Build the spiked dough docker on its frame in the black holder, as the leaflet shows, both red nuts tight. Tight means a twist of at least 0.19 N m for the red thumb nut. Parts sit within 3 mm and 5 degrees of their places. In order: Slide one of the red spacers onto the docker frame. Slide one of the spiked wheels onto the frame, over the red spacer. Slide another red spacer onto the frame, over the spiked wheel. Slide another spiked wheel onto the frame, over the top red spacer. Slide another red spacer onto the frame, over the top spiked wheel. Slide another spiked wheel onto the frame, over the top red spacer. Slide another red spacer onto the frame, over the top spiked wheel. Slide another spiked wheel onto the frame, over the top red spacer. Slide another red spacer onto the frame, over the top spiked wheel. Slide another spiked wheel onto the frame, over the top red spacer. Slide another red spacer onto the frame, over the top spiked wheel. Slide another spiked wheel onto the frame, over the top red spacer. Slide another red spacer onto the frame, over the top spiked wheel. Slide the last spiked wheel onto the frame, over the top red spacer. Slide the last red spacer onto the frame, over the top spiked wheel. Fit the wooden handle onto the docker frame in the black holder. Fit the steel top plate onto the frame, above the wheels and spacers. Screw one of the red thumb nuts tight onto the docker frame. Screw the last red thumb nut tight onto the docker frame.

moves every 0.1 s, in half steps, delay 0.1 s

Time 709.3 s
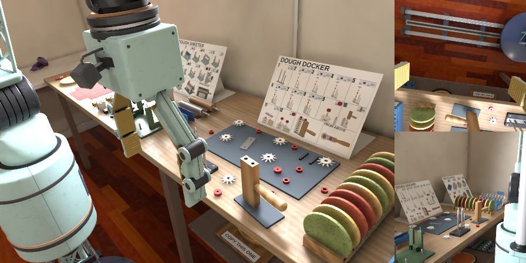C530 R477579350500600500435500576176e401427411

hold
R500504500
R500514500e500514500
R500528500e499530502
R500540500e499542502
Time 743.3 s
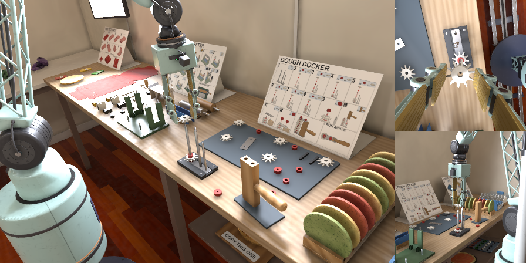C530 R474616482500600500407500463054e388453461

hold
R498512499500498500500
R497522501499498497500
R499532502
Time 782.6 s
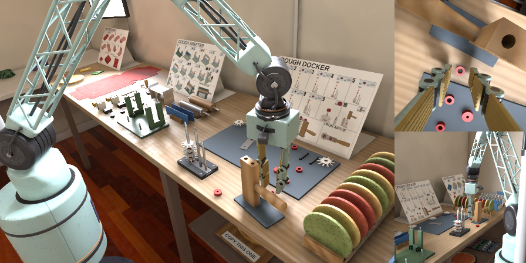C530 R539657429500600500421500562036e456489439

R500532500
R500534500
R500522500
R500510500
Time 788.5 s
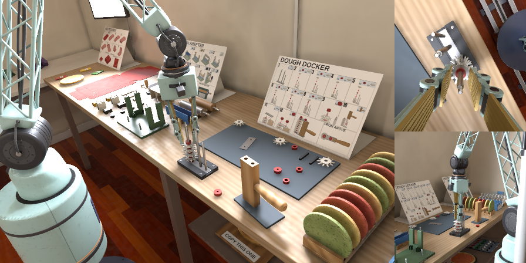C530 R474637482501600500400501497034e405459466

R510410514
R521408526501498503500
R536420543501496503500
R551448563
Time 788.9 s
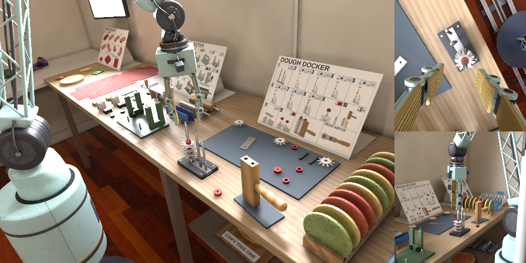C530 R477618486501600500400501495070e393454463

R560478576499496502500
R567510583
R567528583502496501500
R565542579
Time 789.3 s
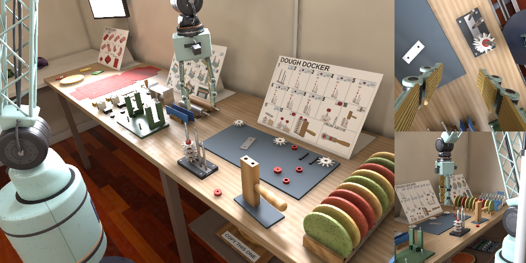C530 R490615502500600498400500493070e400457470

R563550576504496498500
R559556573
R558560572504496498500
R556564571
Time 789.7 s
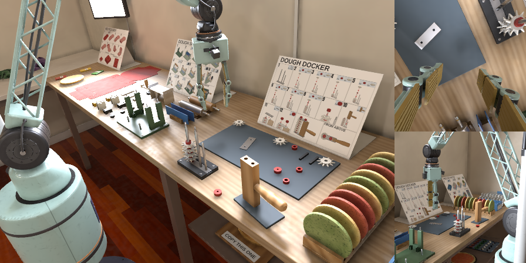C530 R503625517499600498400498491070e417466481

R557568569505496496500
R554570567
R552570566503496495500
R549572564
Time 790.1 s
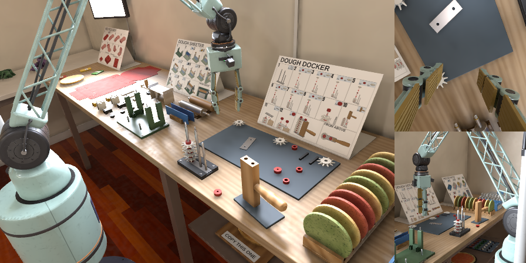C530 R515639531498600499401498488070e433477492

R545566559502498497500
R538556544
R527542532505498496500
R516526520
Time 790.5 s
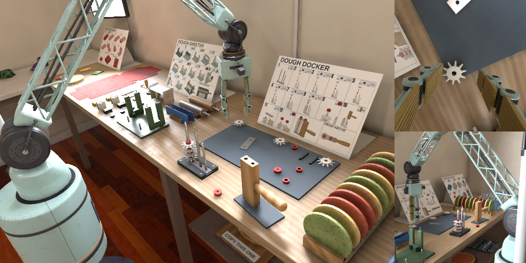C530 R524652542498600498401498487070e445489502

R508516513
R503510507
hold
hold
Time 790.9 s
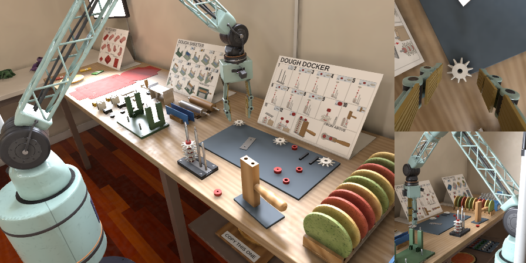C530 R526655544500600500401500486070e447492503

hold
R500516500
R500532500
R502536501
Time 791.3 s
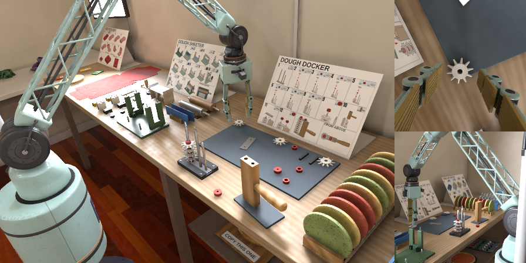C530 R525657544500600500401500486070e448492503

R502522501
R500510500
hold
hold
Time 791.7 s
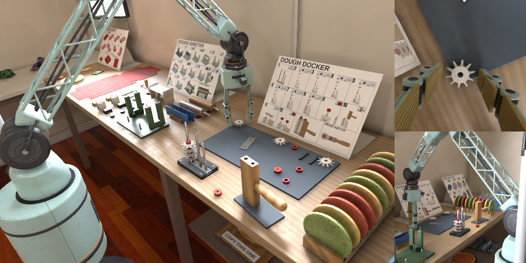C530 R526661544500600500401500486070e450495505

R500500500498500499475
hold
R499502502500500500500
hold
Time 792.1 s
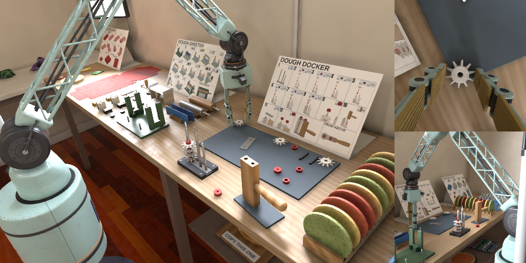C530 R526661544500600500401500486055e450495505

hold
hold
R492484487500500500490
R479464474
R463440454500502500500
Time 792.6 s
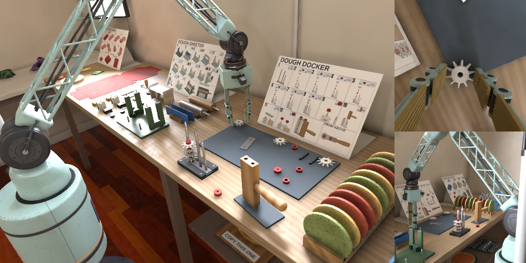C530 R525660544500600500401500486054e449494504

R452430442
R446426433499502502500
R446428433498502503500
R446430430497504505500
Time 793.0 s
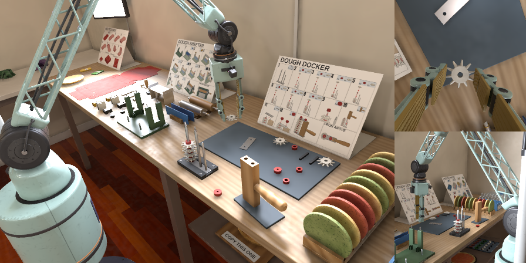C530 R516646532503600501401503487054e437481494

R444430429
R442432428497502505500
R442436428497502505500
R442440425497502505500
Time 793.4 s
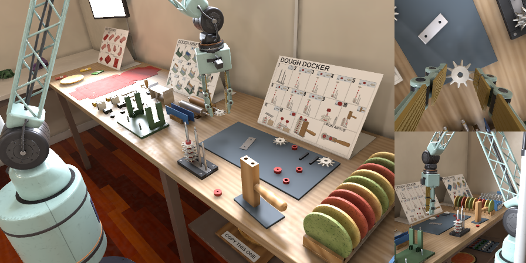C530 R503632518502600501401502489054e421468482

R439442423497504505500
R437446422
R435452421
R435464418497502505500
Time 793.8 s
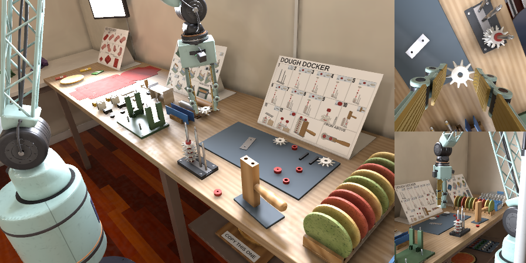C530 R490619502502600502400502491054e404459471

R438476420
R450494435495502504500
R462508453495502504500
R478514471
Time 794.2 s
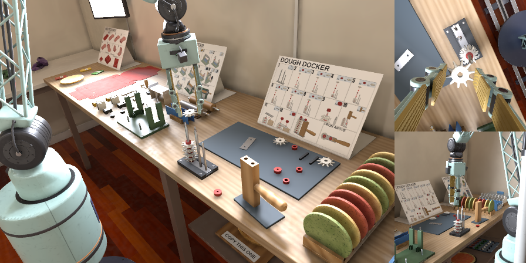C530 R477614486502600502400502492054e389453462

R488512482
hold
R498502499
hold
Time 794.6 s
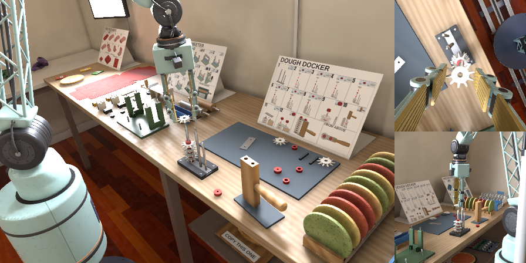C530 R474617482500600500400500493054e388453461

hold
R500510500
R500520500498500499500
R500530500
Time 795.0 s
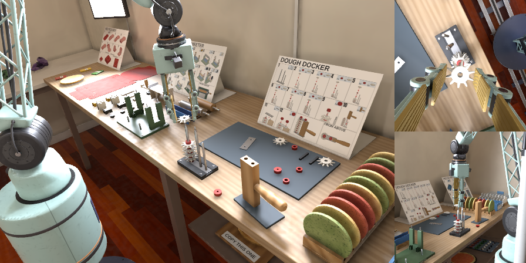C530 R474617482500600500400500493054e389453462

R500534500
R500550500
R500560500
R500560500
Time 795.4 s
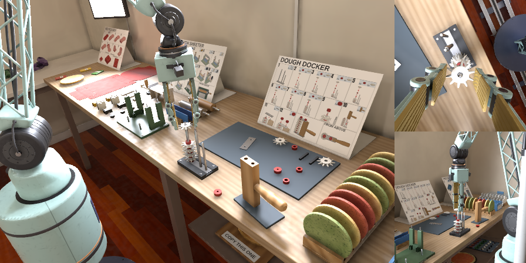C530 R474625482500600499400500493054e395455463

R500552500
R499536502
R500520500501500498514
R498508499
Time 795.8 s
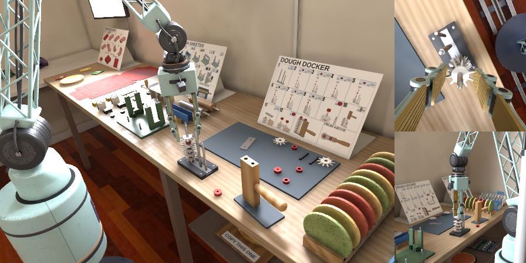C530 R474637482500600499400500493054e404458466

hold
hold
hold
hold
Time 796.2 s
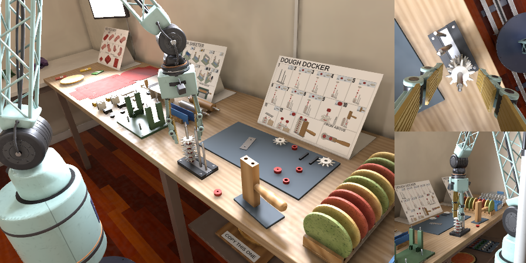C530 R474638482500600499400500493068e405459466

R500476500
R500448500
R503416499
R513404494500500500468
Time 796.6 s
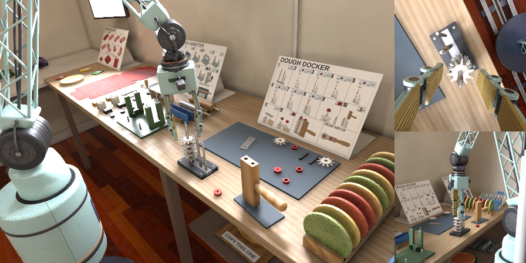C530 R474632482501600499400501493068e400457464

R533408483
R558430471
R582466461
R594496452
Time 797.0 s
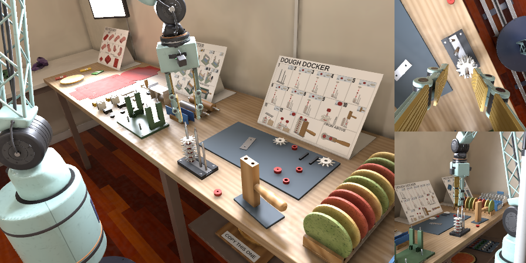C530 R480614478501600500400501493041e390454460

R598522450
R595538451
R595548451
R594554452
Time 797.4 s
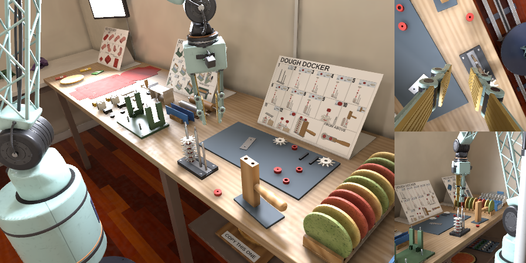C530 R500616468499600501400499493036e408459458

R590558452
R588560455
R586564454
R585566456
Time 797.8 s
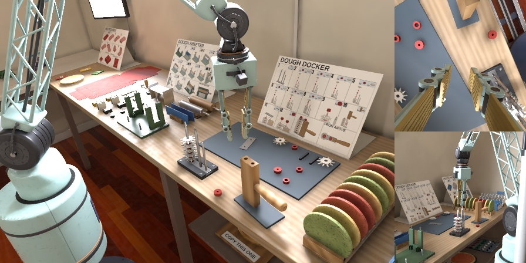C530 R519628458498600500400498493036e429469455

R583568455
R583568459
R580568460
R576566462
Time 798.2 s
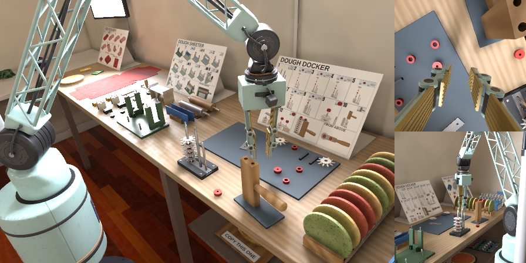C530 R536641449498600500400498493036e447481450

R563554467
R546540475
R530526484501500496500
R518516491
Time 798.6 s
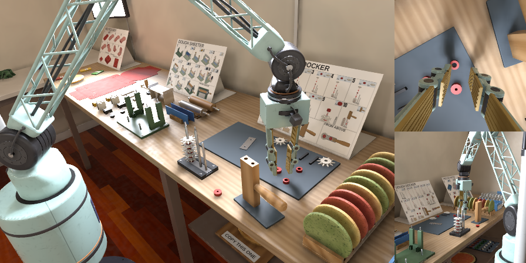C530 R549653442498600500400498493036e460492446

R509506497
R503502499
hold
hold
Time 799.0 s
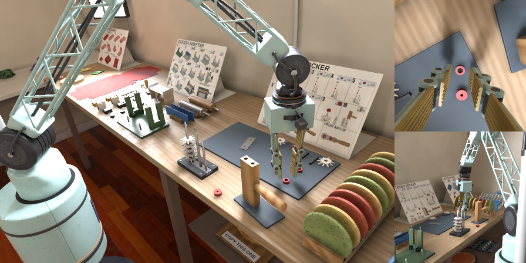C530 R552655440499600501400500493036e462494445

R500516500
R500532500
R501534498
R500522500
